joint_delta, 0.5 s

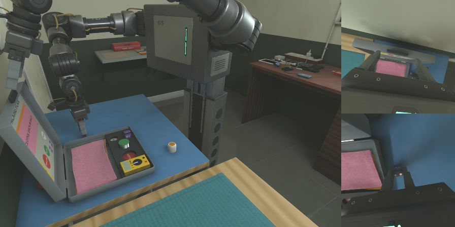R joints 92 23 -117 102 -64 -3 -3, 496 -181 842, 0 0 -100, -16 -99 0, 25. L joints 121 -8 -114 63 -63 20 -31, 666 -35 1156, 40 -12 -91, -29 -96 0, 92. Torso joints 746. Base. Camera 721 606 1329, -60 -63 -49, -72 69 0

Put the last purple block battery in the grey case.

R575507521570468549507475 L500501500501500500500500 B500500500
